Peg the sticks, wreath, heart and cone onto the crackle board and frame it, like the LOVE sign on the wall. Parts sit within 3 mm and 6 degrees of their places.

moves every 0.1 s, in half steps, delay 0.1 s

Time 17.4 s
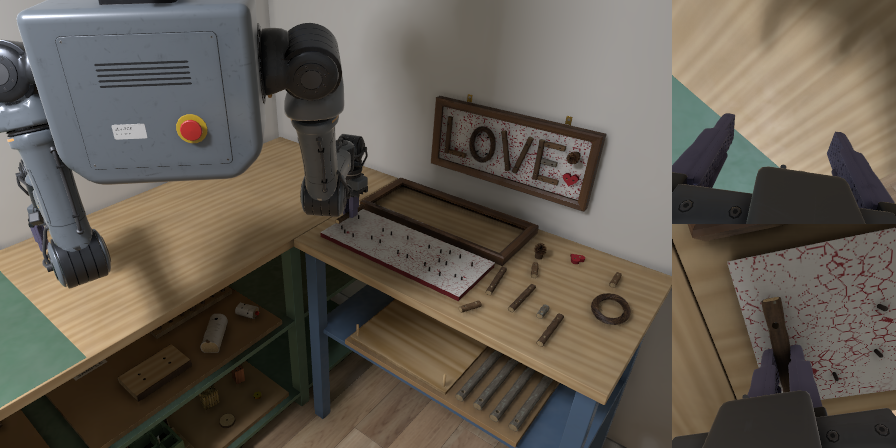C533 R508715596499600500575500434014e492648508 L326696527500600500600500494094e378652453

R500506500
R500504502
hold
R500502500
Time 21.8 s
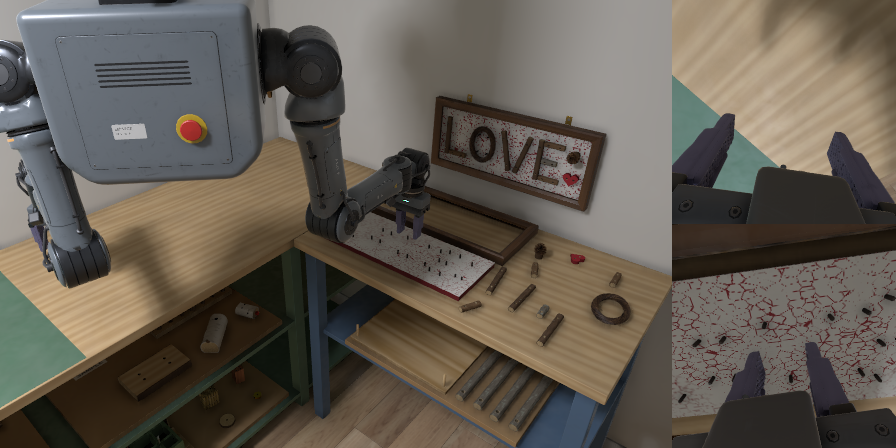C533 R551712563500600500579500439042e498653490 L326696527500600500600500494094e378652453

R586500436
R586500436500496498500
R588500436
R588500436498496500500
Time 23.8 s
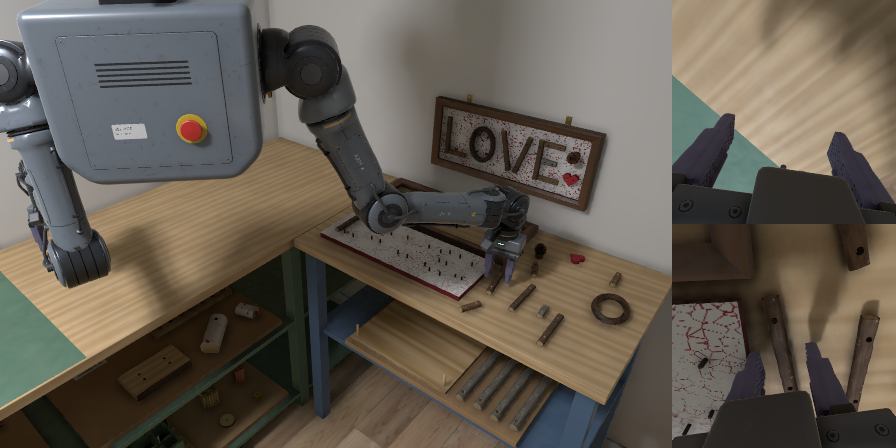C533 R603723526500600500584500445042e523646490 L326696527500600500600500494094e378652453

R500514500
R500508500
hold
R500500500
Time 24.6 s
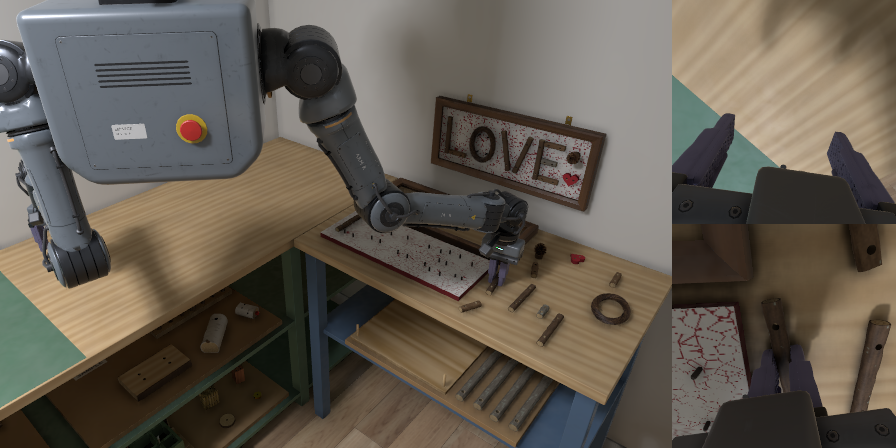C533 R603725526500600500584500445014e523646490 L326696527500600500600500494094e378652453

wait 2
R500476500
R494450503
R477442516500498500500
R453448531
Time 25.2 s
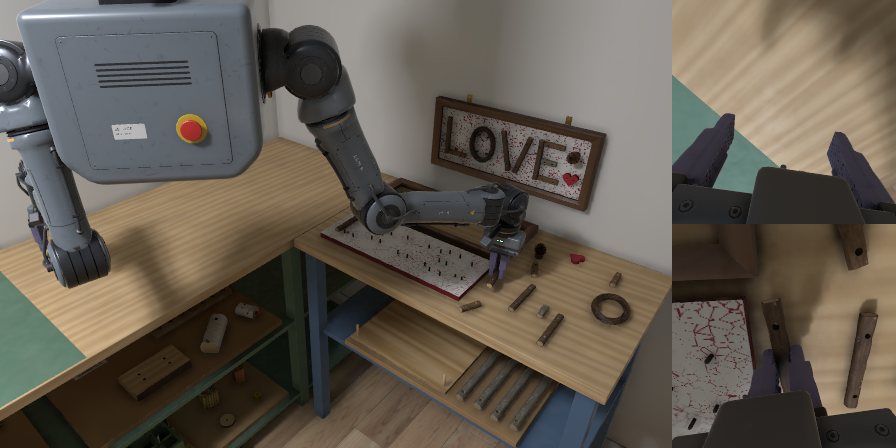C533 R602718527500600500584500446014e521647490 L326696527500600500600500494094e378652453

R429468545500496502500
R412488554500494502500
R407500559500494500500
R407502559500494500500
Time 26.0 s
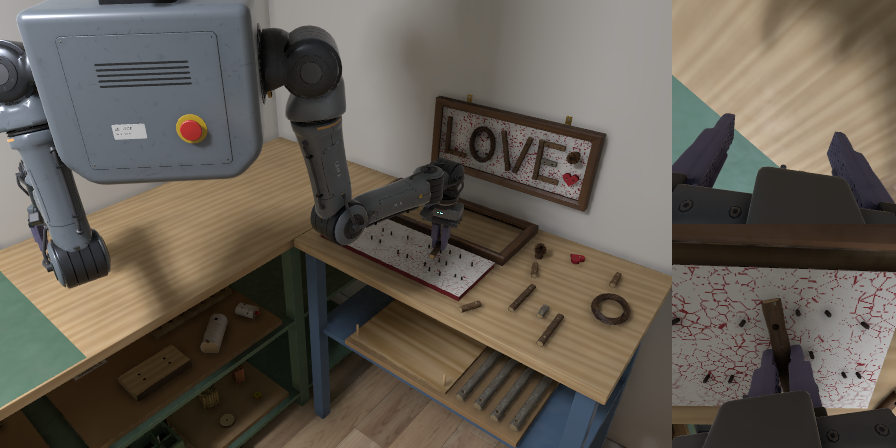C533 R566712550500600500588500452014e501653488 L326696527500600500600500494094e378652453

R418502553
R427502547500496500500
R445512534
R465522522
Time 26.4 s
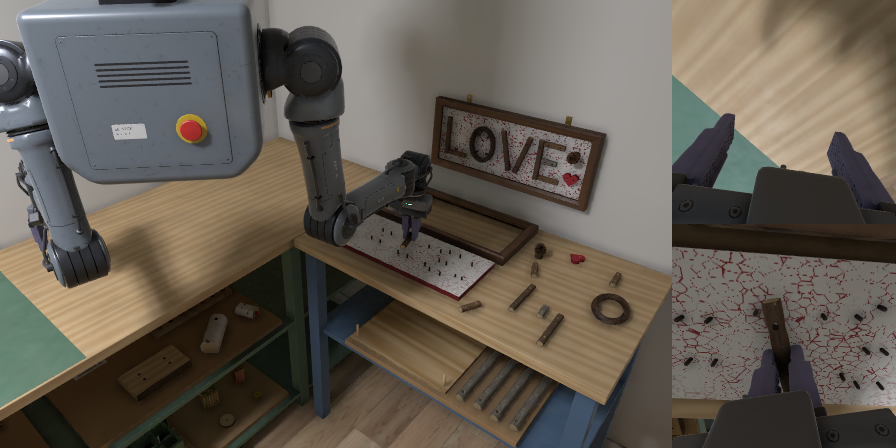C533 R547713562501600499590499455014e497653487 L326696527500600500600500494094e378652453

R484520511
R495512505
R500508500
hold
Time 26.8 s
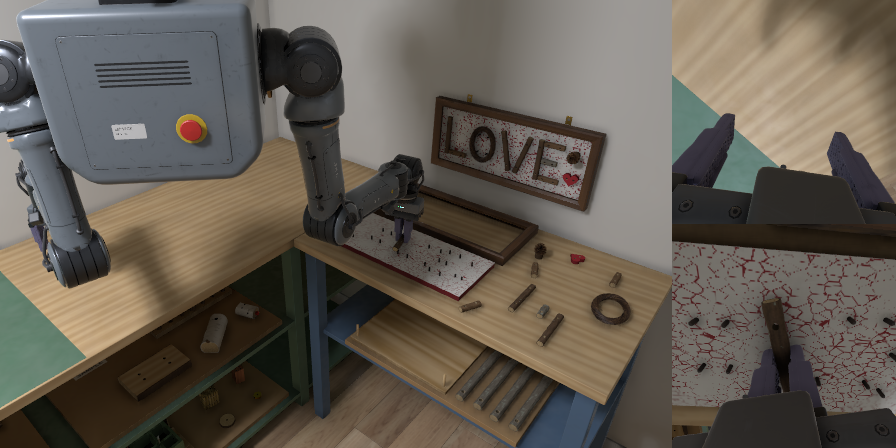C533 R545717564500600500590500456014e496653488 L326696527500600500600500494094e378652453

R500502498
R500502500
hold
hold
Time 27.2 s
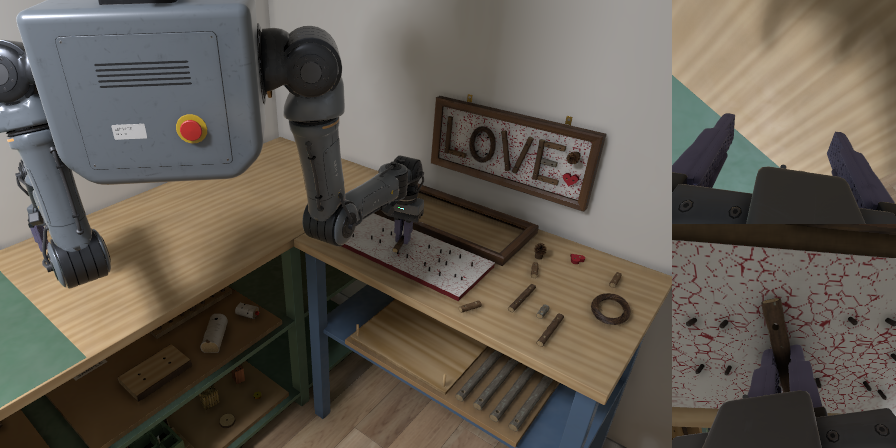C533 R545717564500600500590500456014e496653488 L326696527500600500600500494094e378652453

hold
R502502500
R504502499500498502500
R502502500
R500504502
R500504500
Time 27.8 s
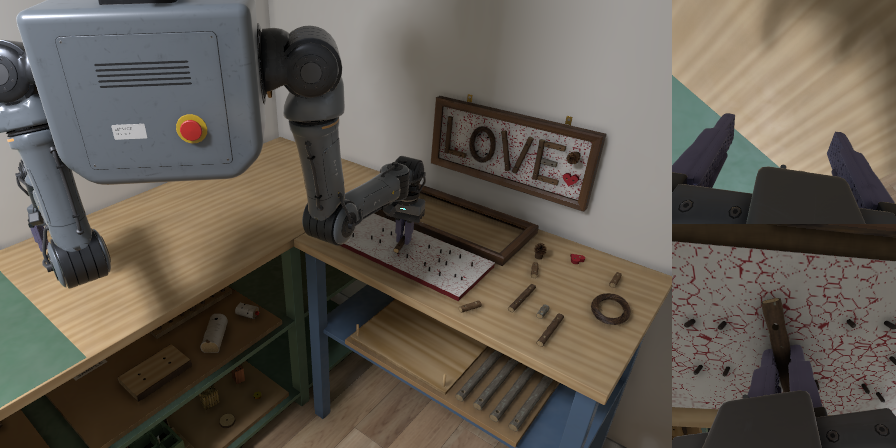C533 R546717564499600500590500456014e496653489 L326696527500600500600500494094e378652453

R500504500
R500504500
R500506500
R500508500
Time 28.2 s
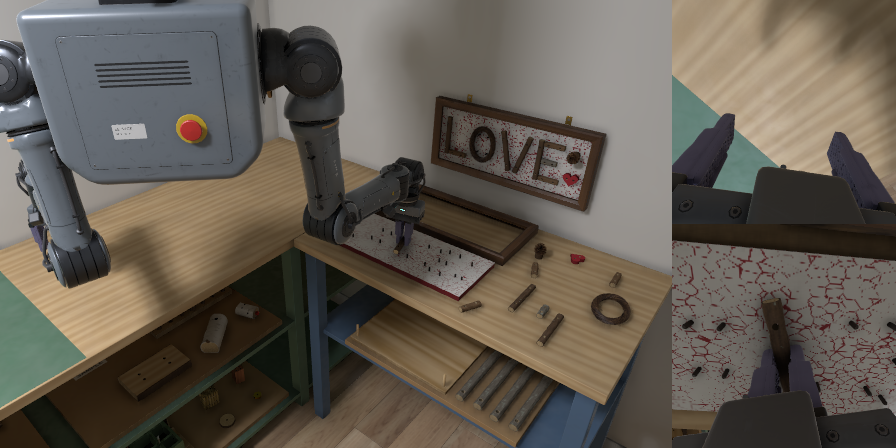C533 R545718564499600500590501456014e496653489 L326696527500600500600500494094e378652453

R500510500
R500512500
R500512500
hold
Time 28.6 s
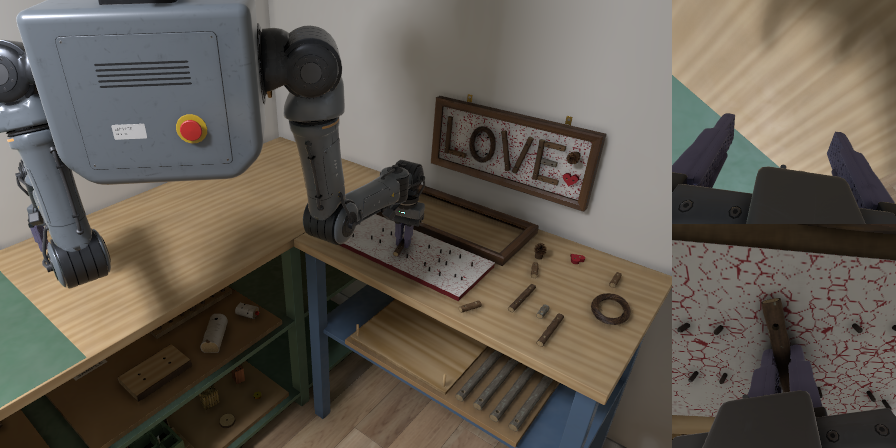C533 R545721564499600500590500456014e496653489 L326696527500600500600500494094e378652453

hold
R500502500500500498510
R500502500500500498509
hold
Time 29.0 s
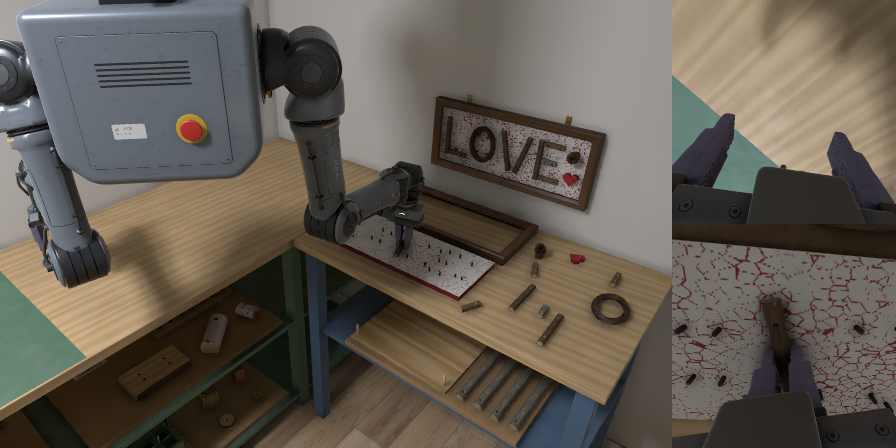C533 R545721564500600499590500456014e497653489 L326696527500600500600500494094e378652453

hold
hold
hold
R502496500
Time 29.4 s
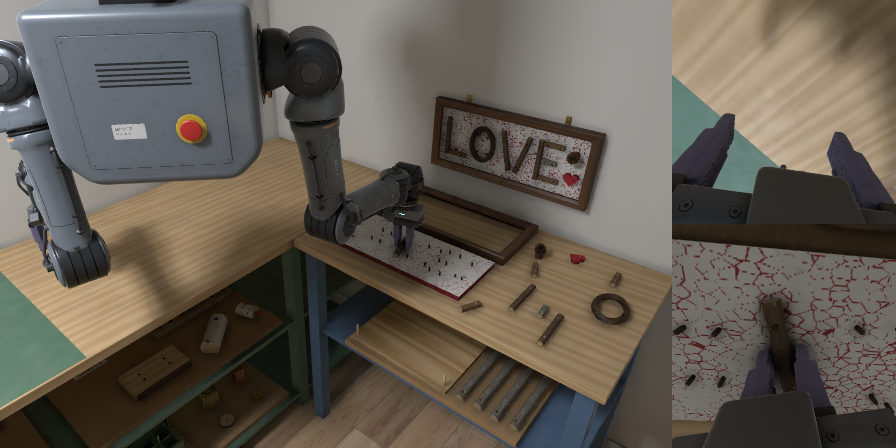C533 R545722564500600500590500456023e497653489 L326696527500600500600500494094e378652453

R504476497
R511458492500502500504
R530458474
R551468456500504502509
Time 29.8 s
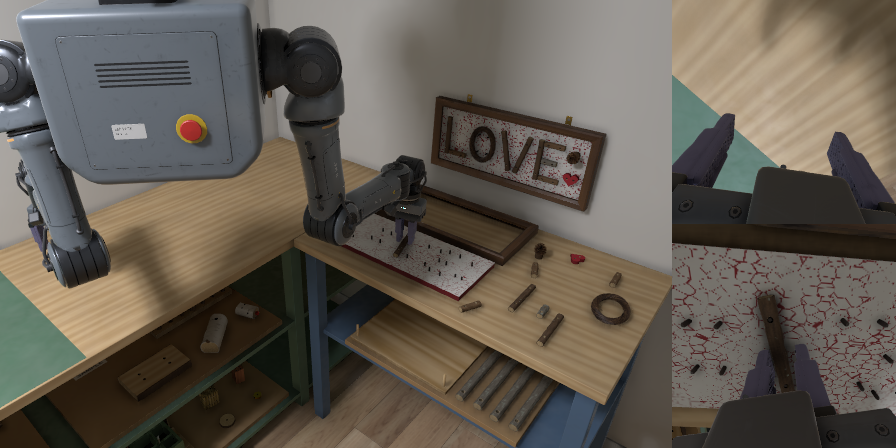C533 R549714561500600500590500456023e496653487 L326696527500600500600500494094e378652453

R567482443500506502500
R576494438500508500514
R581500433500510498500
R583502432500510498505
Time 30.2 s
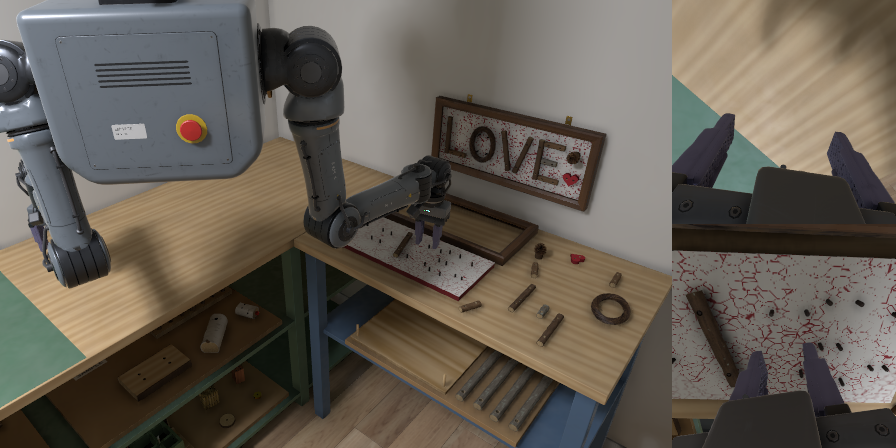C533 R562712550500600500587500451037e497653487 L326696527500600500600500494094e378652453

R581500433500510500500
R581500433500510500500
R581500433500510500500
R580500433500510500500
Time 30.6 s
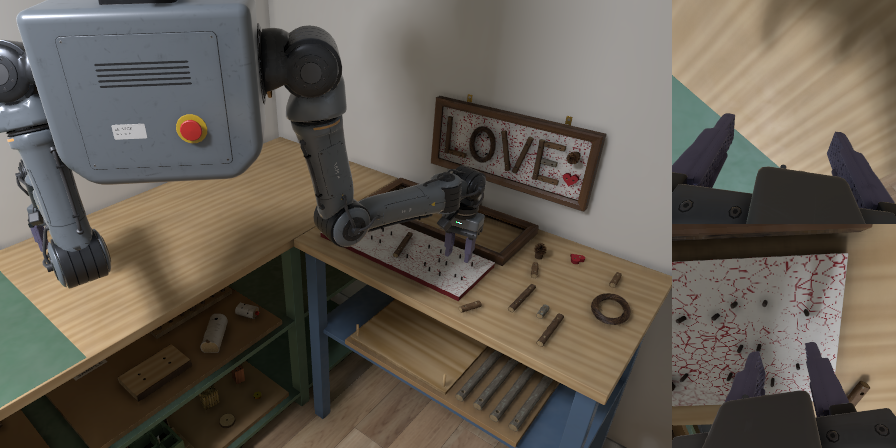C533 R580713534499600500583501445042e502653487 L326696527500600500600500494094e378652453

R580498435498510498500
R582500435498510498500
R581500433500510500500
R580500435500508500500
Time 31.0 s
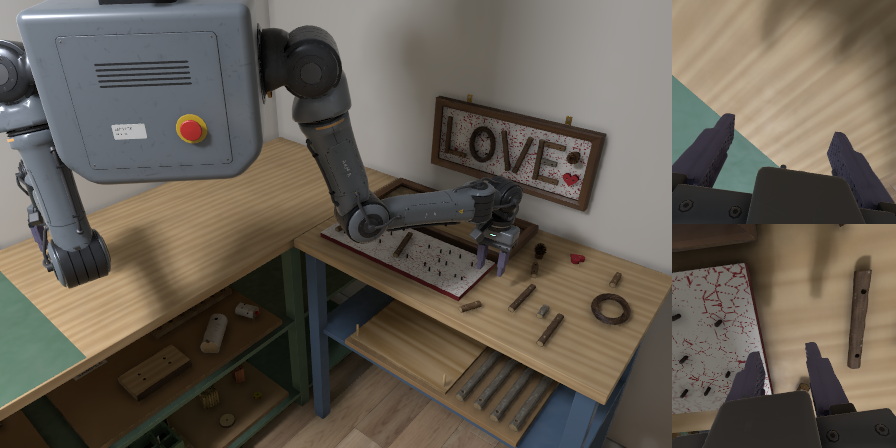C533 R600712517499600500578501438042e516649487 L326696527500600500600500494094e378652453

R569510443500506498500
R555524454500506498500
R533538470
R514540487500502500500
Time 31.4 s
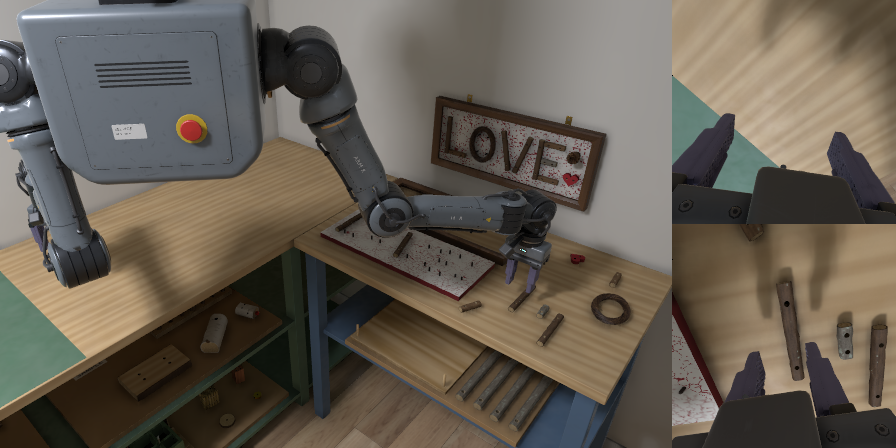C533 R612716508500600500575500434042e525646486 L326696527500600500600500494094e378652453

R504526497
R500508500
hold
hold
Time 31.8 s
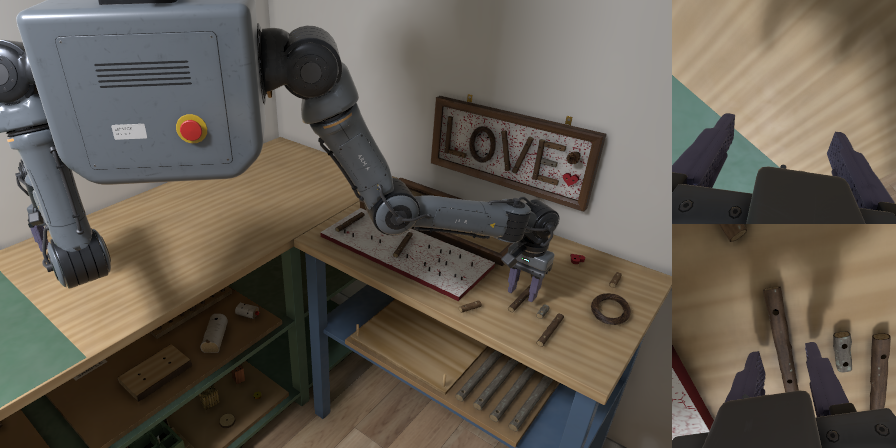C533 R613721507500600500575501434042e528645486 L326696527500600500600500494094e378652453

R503508504500502500500
R505516505500502498481
R505520505500502498500
R503520504
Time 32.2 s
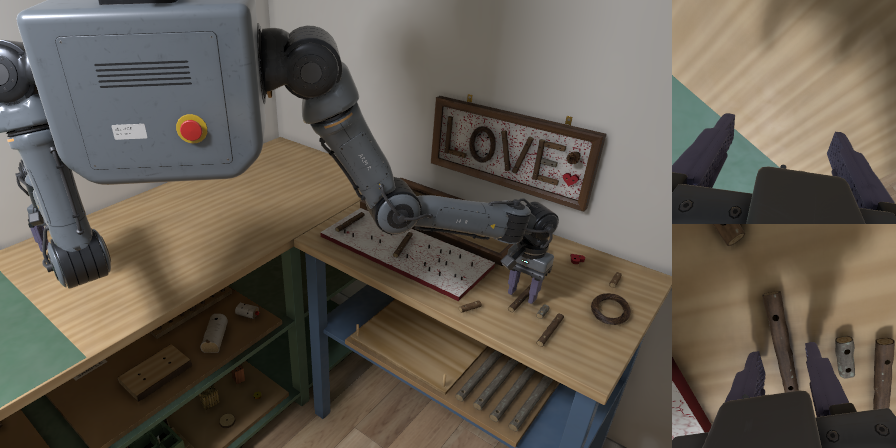C533 R614723508500600500574500433042e529644486 L326696527500600500600500494094e378652453

hold
hold
R500500500
R500502500500500500477
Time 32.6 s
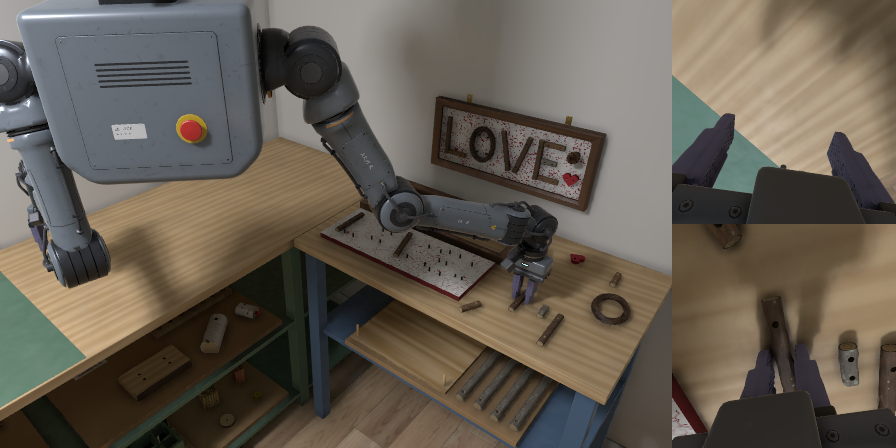C533 R614725508500600500574500433023e530643486 L326696527500600500600500494094e378652453

hold
R500500500
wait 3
R500476500
R494454503
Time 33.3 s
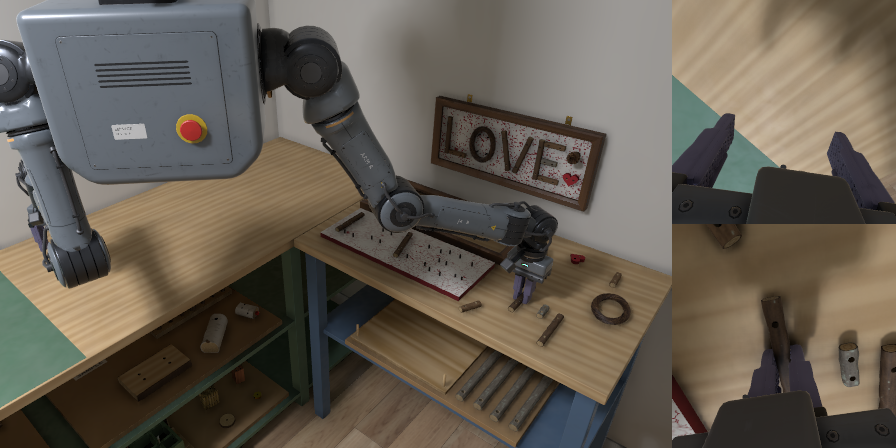C533 R614725508500600500574500433014e530643486 L326696527500600500600500494094e378652453

R480444516500502502500
R463446531498504502500
R441466547498506500500
R425488558500508500500
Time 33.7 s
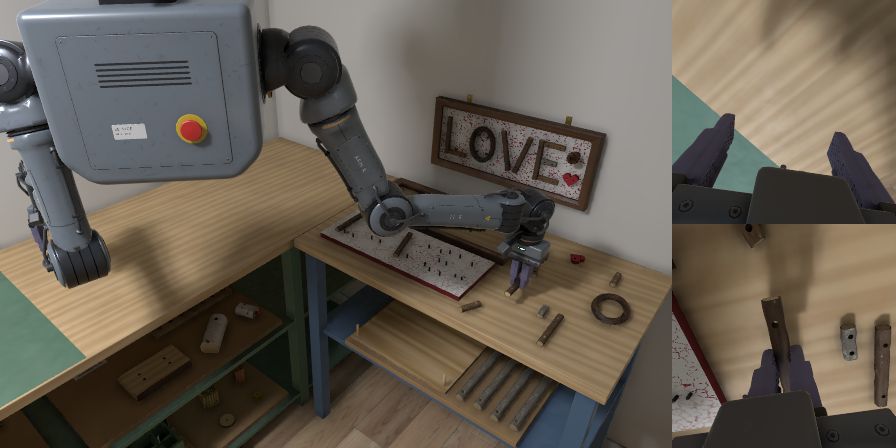C533 R610714511500600500573500432014e523646487 L326696527500600500600500494094e378652453

R416500564500510502500
R418500565500510502500
R420500565500510500500
R418502563500510500500
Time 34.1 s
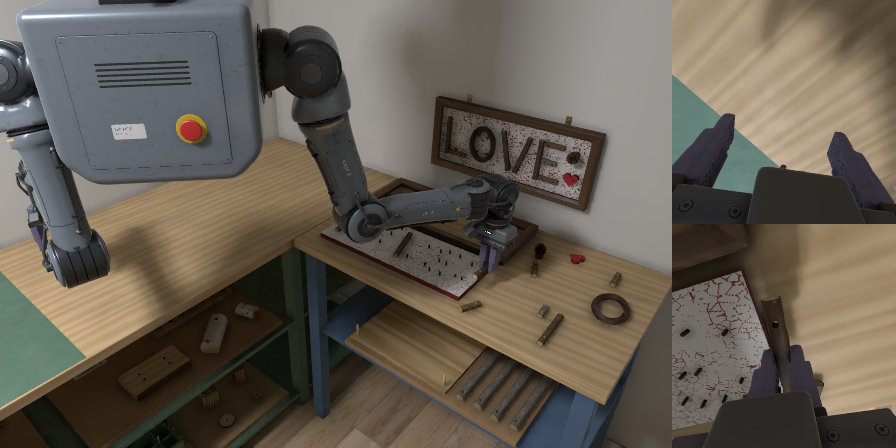C533 R593712525500600500568500427014e511651487 L326696527500600500600500494094e378652453

R418502563500512500500
R420500563500512502500
R420500563500510502500
R422500563502508500500
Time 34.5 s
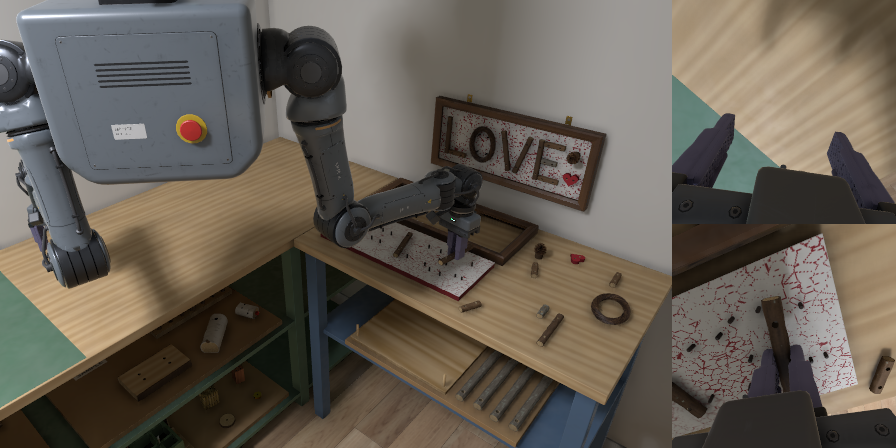C533 R575712539500600499562499421014e502653486 L326696527500600500600500494094e378652453

R427502556502508500500
R437504548500506500500
R454510537500504500500
R470520526
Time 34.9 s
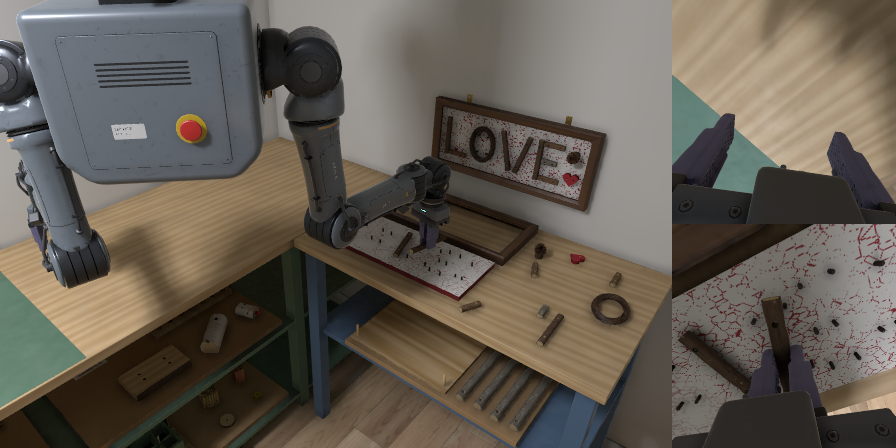C533 R559713552500600500557500418014e497653486 L326696527500600500600500494094e378652453

R486520513500502502500
R494512503
R502506500
R502506500
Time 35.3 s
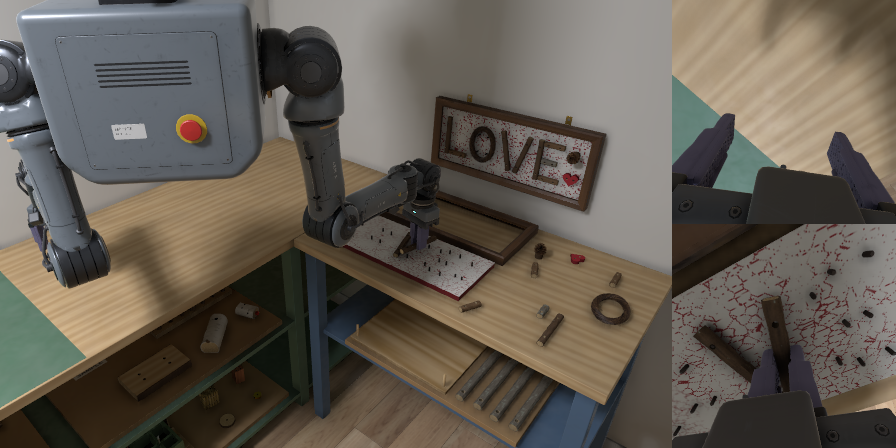C533 R555716555500600500555500417014e496653487 L326696527500600500600500494094e378652453

R500504500
hold
hold
hold
hold
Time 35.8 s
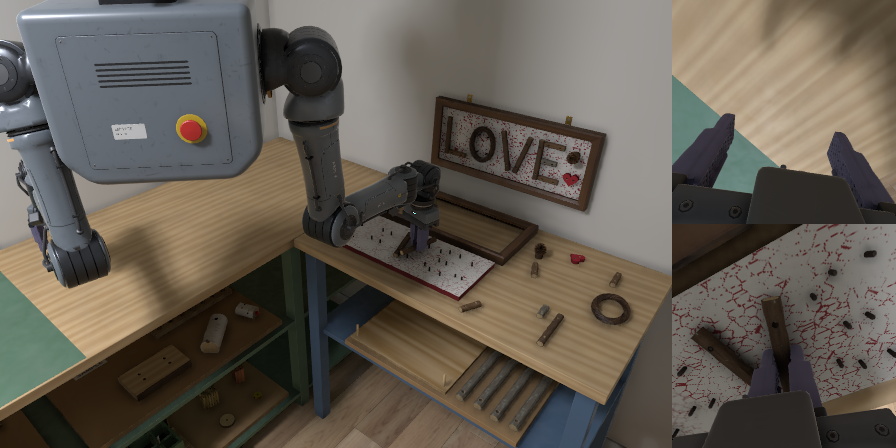C533 R555717555500600500556500417014e496653487 L326696527500600500600500494094e378652453

R502502498
R502504498
R500504500
hold
R500502500
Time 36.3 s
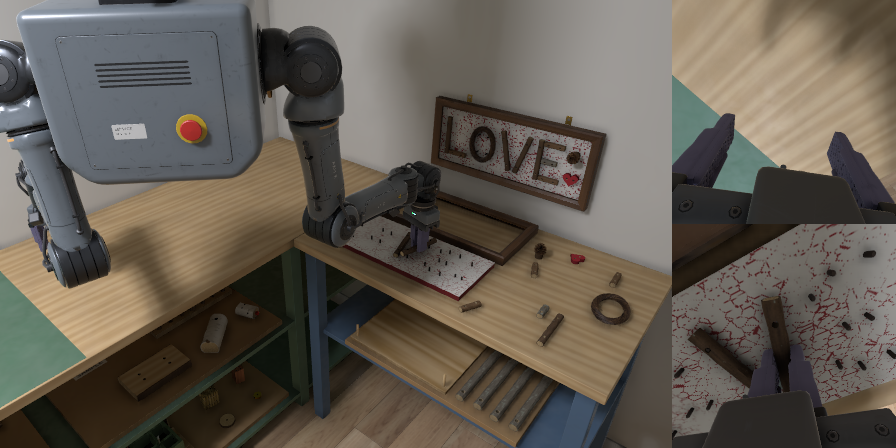C533 R555718555500600500556500417014e496653487 L326696527500600500600500494094e378652453

R500504500
R500508500
R500510500
R500510500
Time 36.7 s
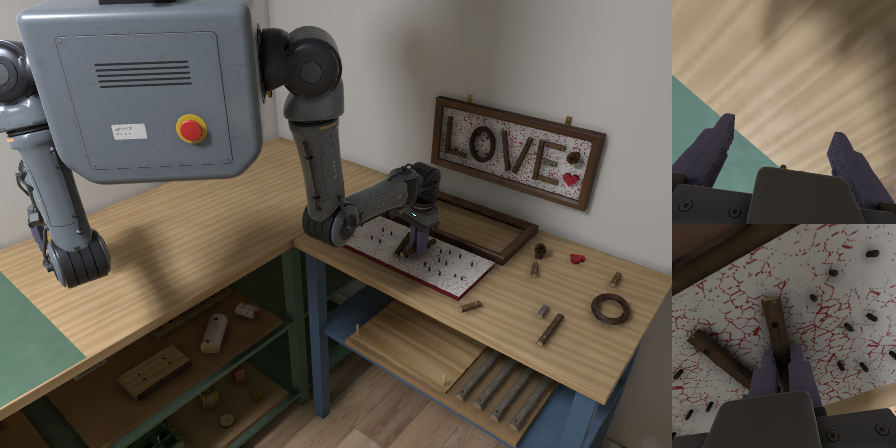C533 R555719555500600500556500417014e496653487 L326696527500600500600500494094e378652453

R500512500
R500512500
hold
hold
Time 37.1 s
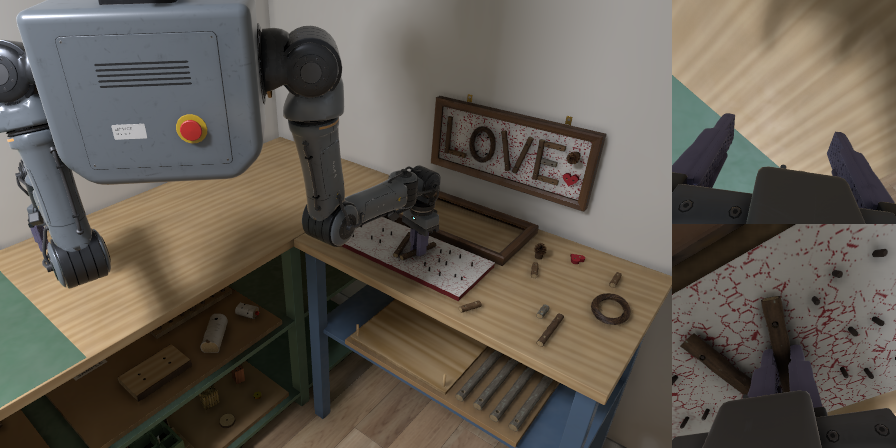C533 R555721555500600500556500417014e496653488 L326696527500600500600500494094e378652453

R500502500500498500510
R500502500500498500509
R500502500500500500500
hold
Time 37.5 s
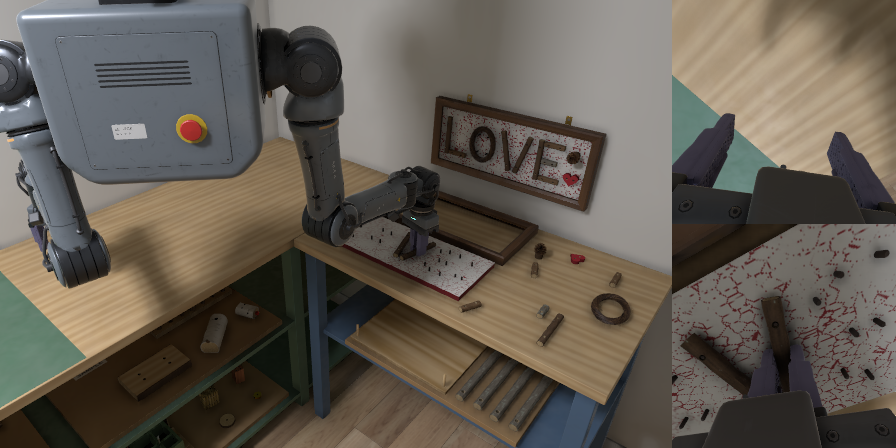C533 R555721555500600500556500417014e496653488 L326696527500600500600500494094e378652453

hold
hold
R502496500
R504478497
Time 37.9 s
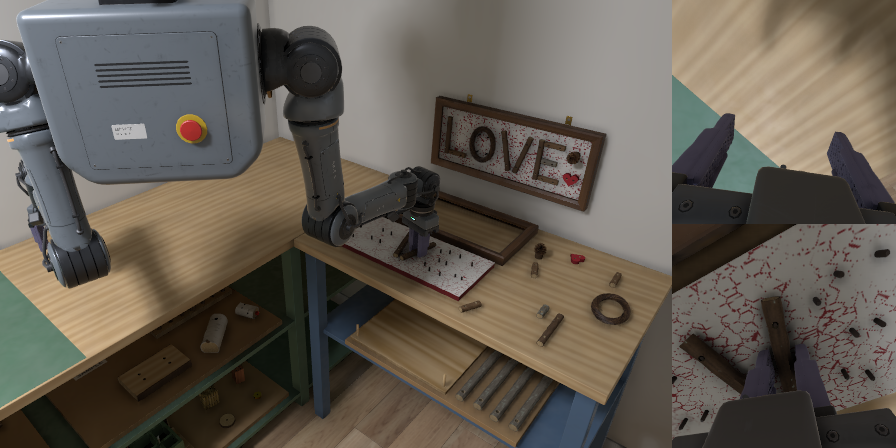C533 R555721555500600500556500417023e496653488 L326696527500600500600500494094e378652453

R510458490500500500504
R530456472500498500500
R553468454500494500509
R569484441500494500500
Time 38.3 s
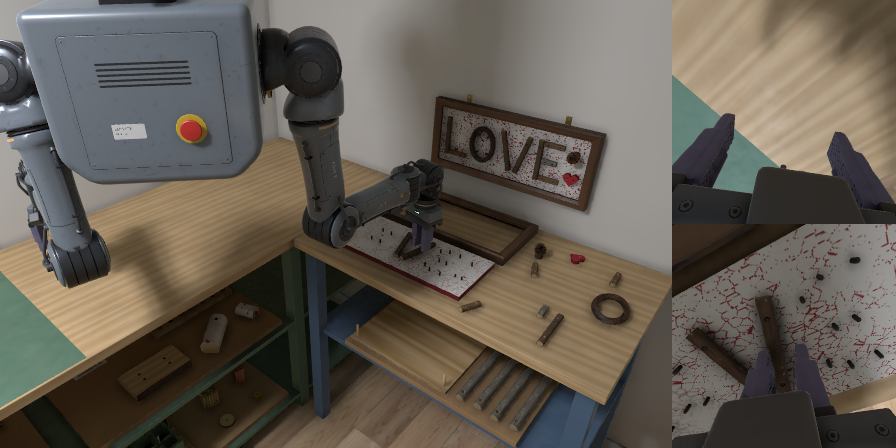C533 R558714552500600500557500418023e497653486 L326696527500600500600500494094e378652453

R578494433500492500513
R581500429498492500500
R581500429498492500505
R581500431500490500500
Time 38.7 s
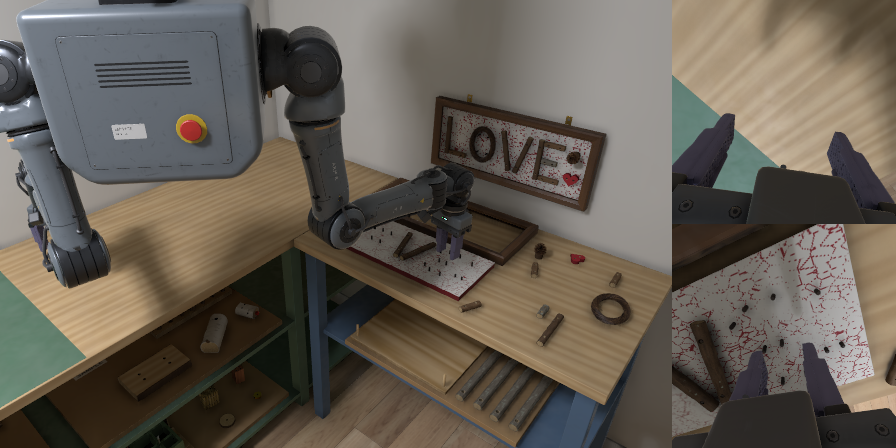C533 R574712538500600500561500421037e500653486 L326696527500600500600500494094e378652453

R579500431500490500500
R579498429500492498500
R581498429500492498500
R581500429500490500500
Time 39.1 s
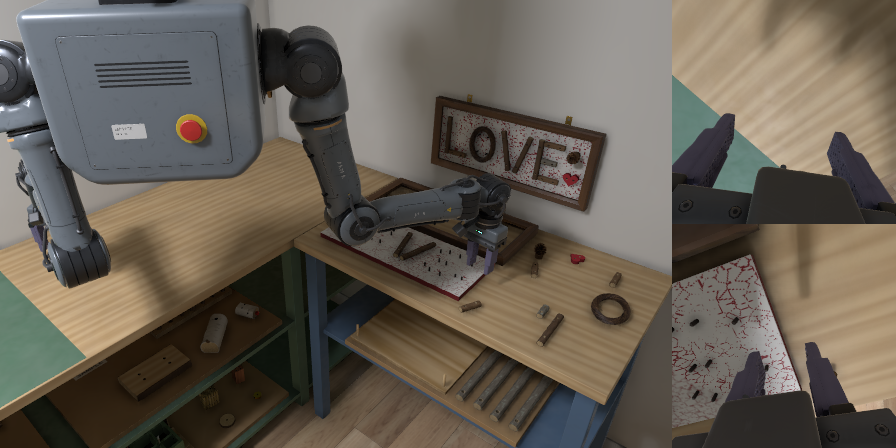C533 R592712522500600500567500425042e509651486 L326696527500600500600500494094e378652453

R581500431500490500503
R581498431500492498500
R577500431500492498500
R568512439500494500500
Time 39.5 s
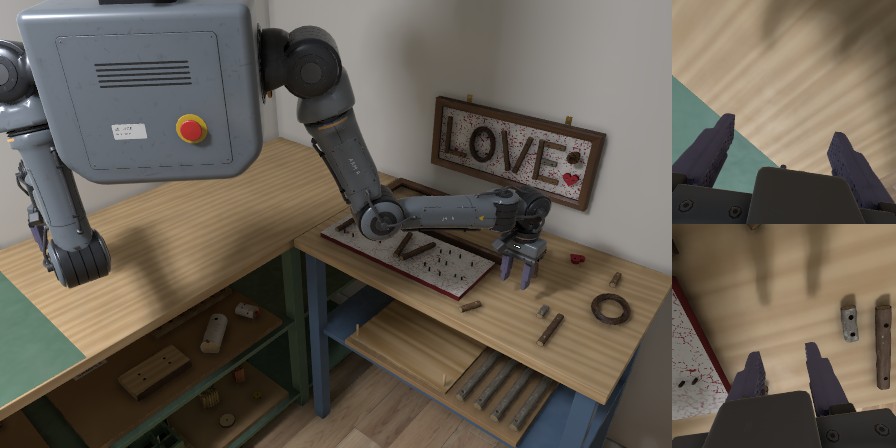C533 R610712506500600500572500430043e522647485 L326696527500600500600500494094e378652453

R556522449498496500500
R535534469498496498500
R514540485
R501528496500498500500
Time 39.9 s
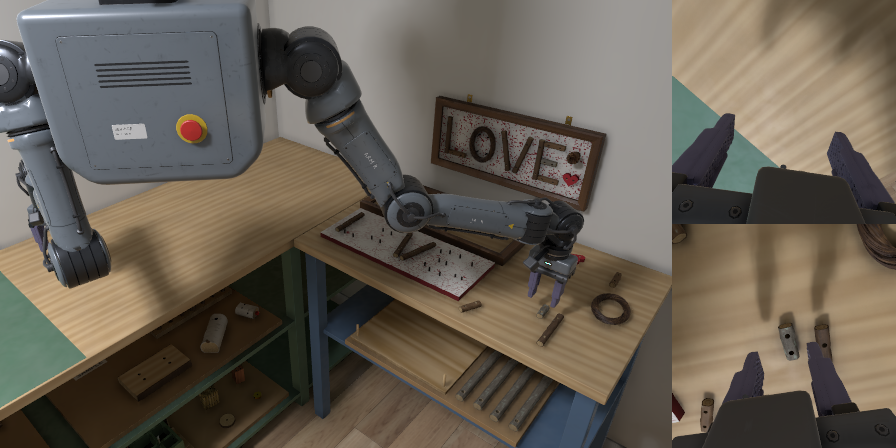C533 R622717495500600500575500433045e535641482 L327696527500600500600500494094e378652453

R500510500
hold
hold
R500504500500498500488
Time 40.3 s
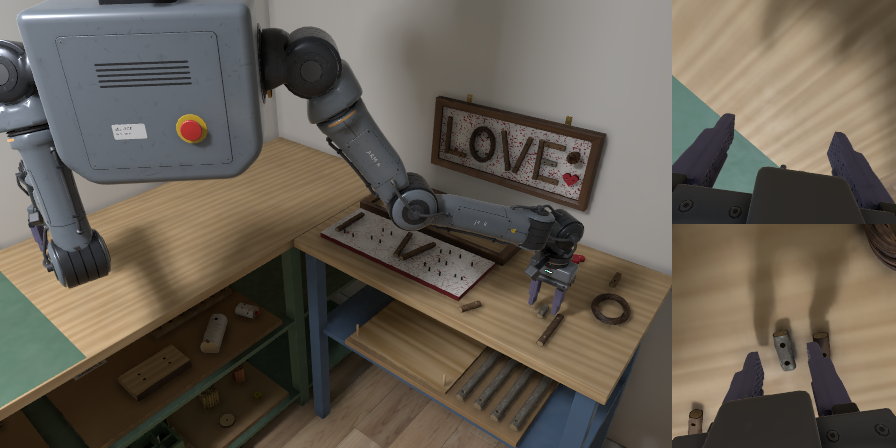C533 R622720495500600500575500434045e537640482 L326696527500600500600500494094e378652453

R502506500500496500500
R502504500500496500500
hold
R500508500
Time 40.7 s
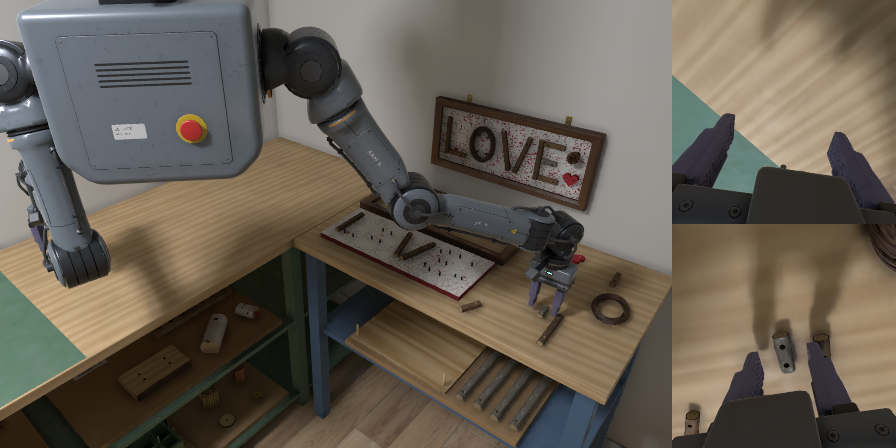C533 R622721495500600500577500436040e537639482 L326696527500600500600500494094e378652453

R500514500500500500490
R500516500
R502516500
hold
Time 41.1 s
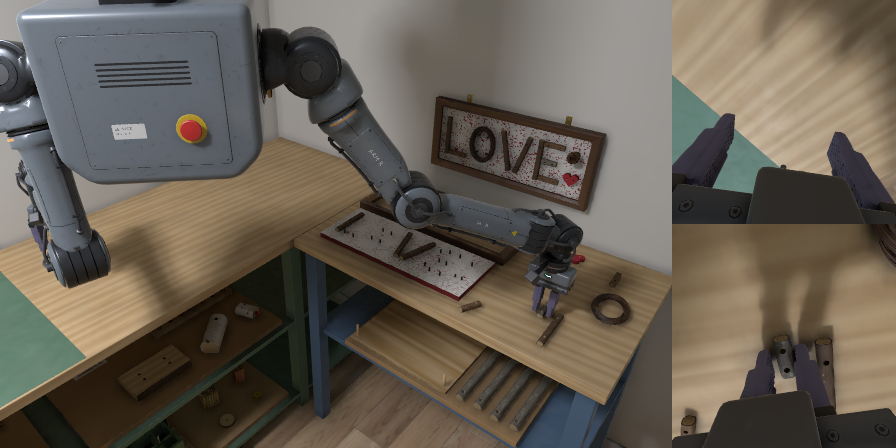C533 R622724495500600500577500436023e538639482 L326696527500600500600500494094e378652453

R500502500
hold
R498500500500500500477
hold
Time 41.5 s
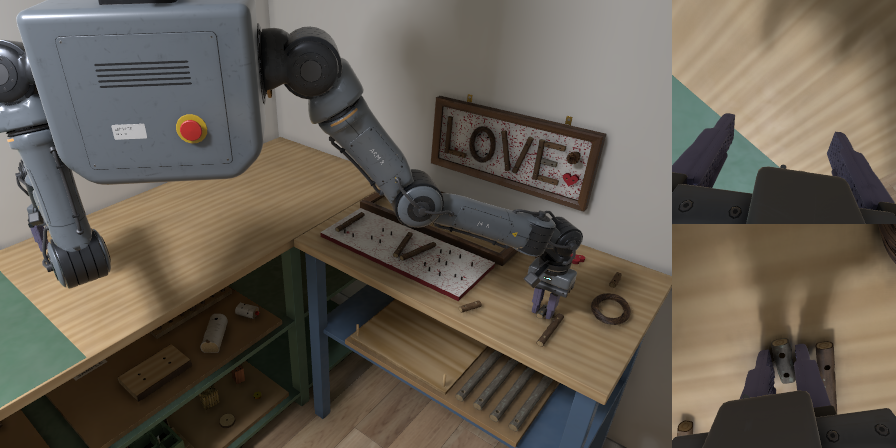C533 R622725495500600500577500436023e539638482 L326696527500600500600500494094e378652453

hold
hold
hold
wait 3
R500478502
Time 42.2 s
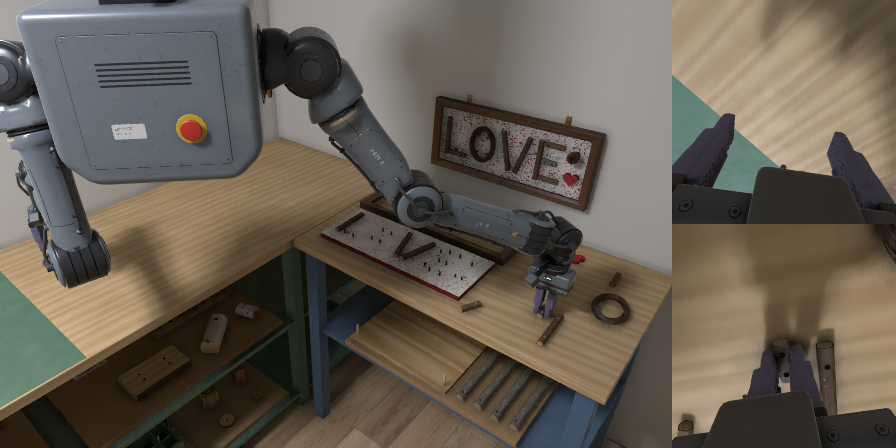C533 R622725495500600500577500436015e539638482 L326696527500600500600500494094e378652453

R497454505500502500500
R482442515500512500500
R466448528500524500500
R456468538500532500500
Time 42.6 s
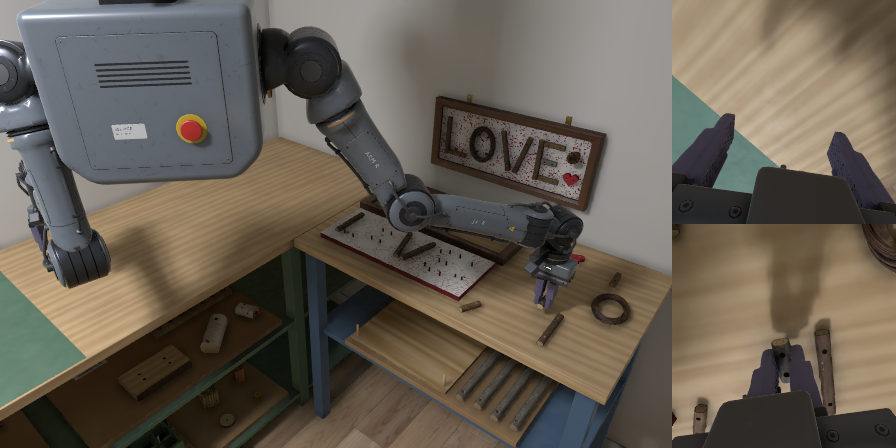C533 R621717496500600500574500433015e534642482 L326696527500600500600500494094e378652453

R453486543500536500500
R452496541500538502500
R456500538500538502500
R460502536500536500500
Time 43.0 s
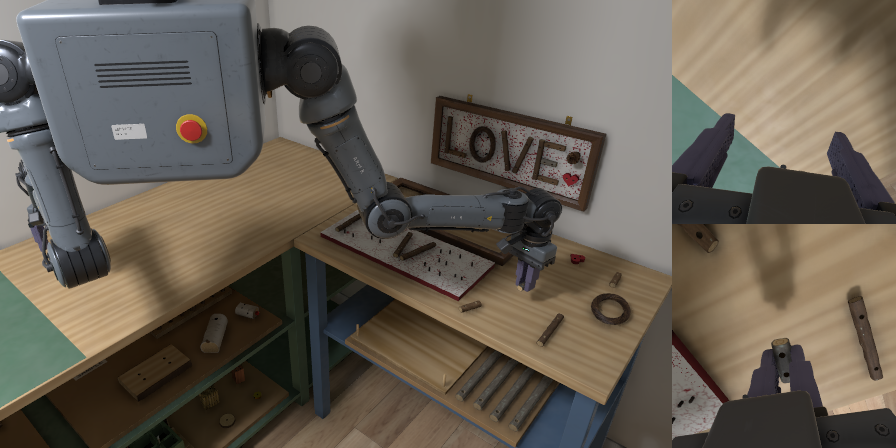C533 R611712505500600500554500416015e523647486 L326696527500600500600500494094e378652453

R460502536500536500500
R461500533500536500500
R463500533500536500500
R463500533500536500500
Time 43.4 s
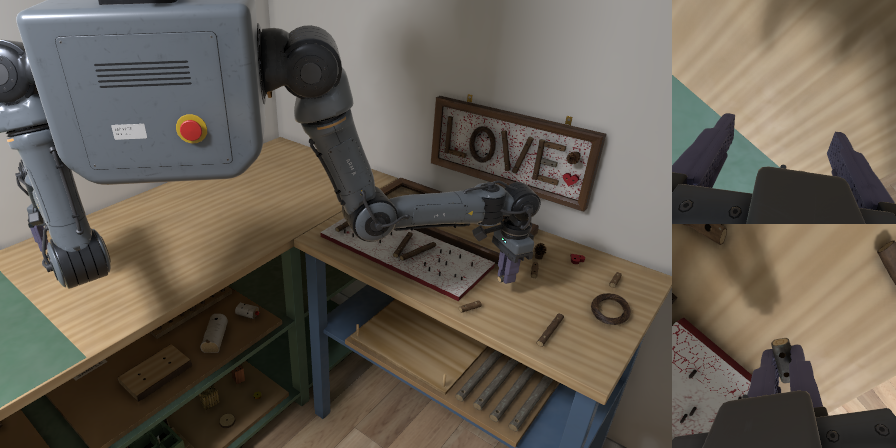C533 R601712514500600500525500403015e514650487 L326696527500600500600500494094e378652453

R463500533500536500500
R465500533500536500500
R463502531500536502500
R463502531500538502500
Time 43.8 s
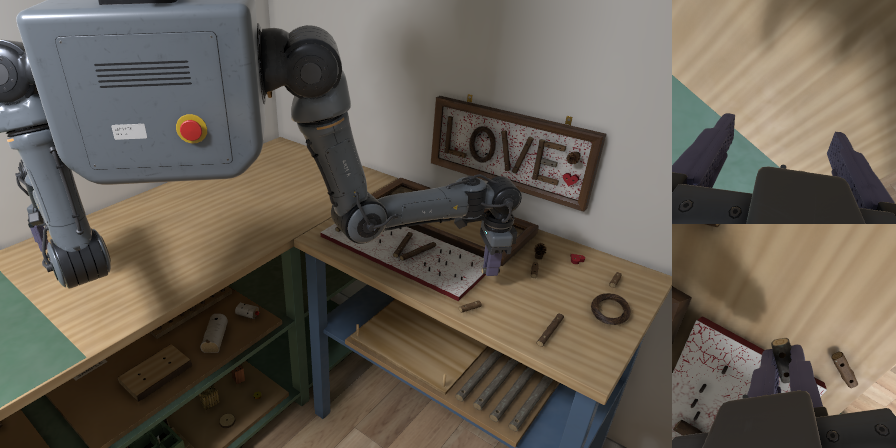C533 R594712520500600500501500400015e511651488 L326696527500600500600500494094e378652453

R463500533500538500500
R462500535500536500500
R460500536500536500500
R458500536500536500500
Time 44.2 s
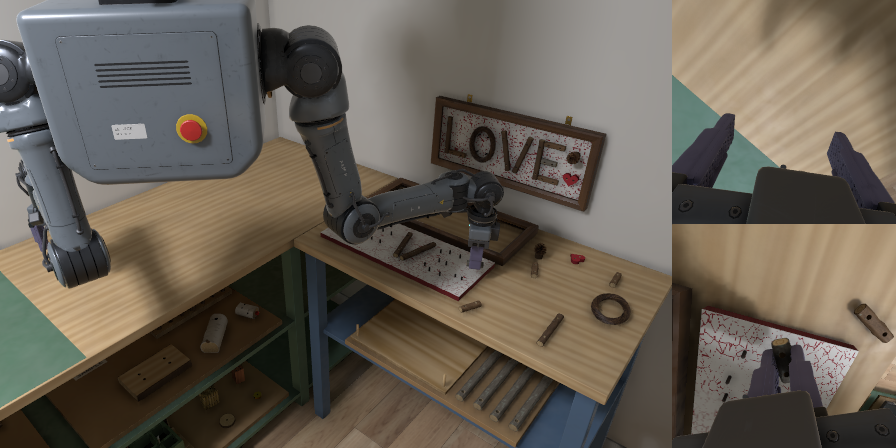C533 R585712529500600500469500405015e506652488 L326696527500600500600500494094e378652453

R456500538500536500500
R454500541500536500500
R453502543500534500500
R460512536500528500500
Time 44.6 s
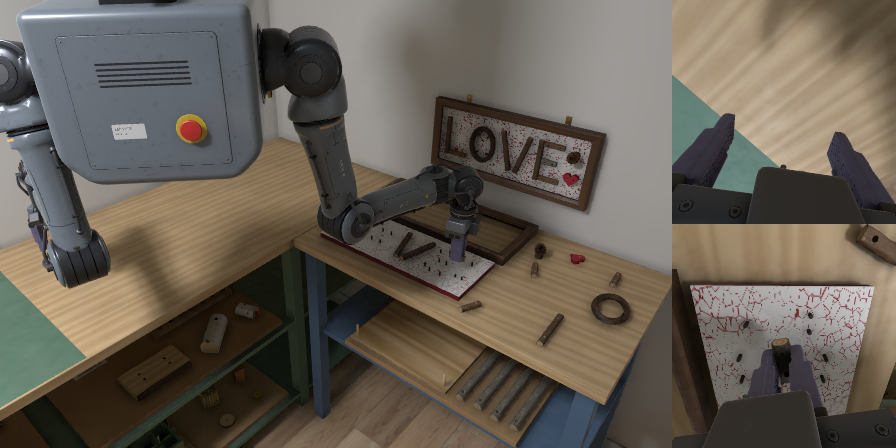C533 R575712537500600500444500417015e503652489 L326696527500600500600500494094e378652453

R470520526500520500500
R484518513
R495512505
R502508500502500500500
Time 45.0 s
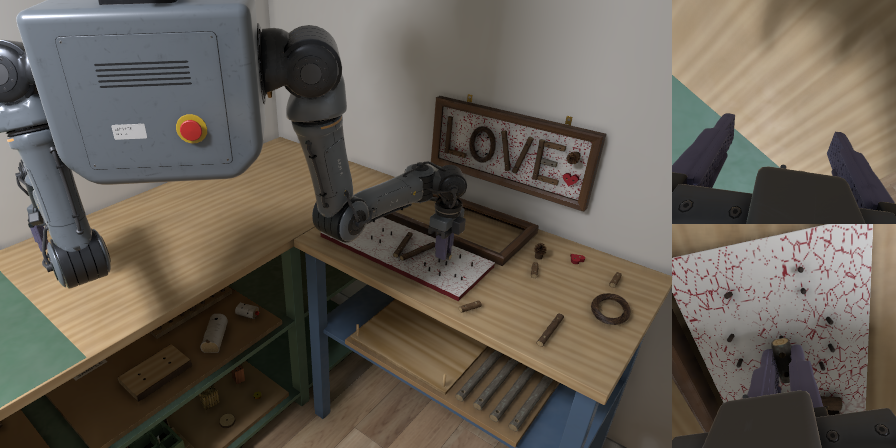C533 R569716542500600500434500425015e501652491 L326696527500600500600500494094e378652453

R502504500
R500502500500500500500
R500502500
hold
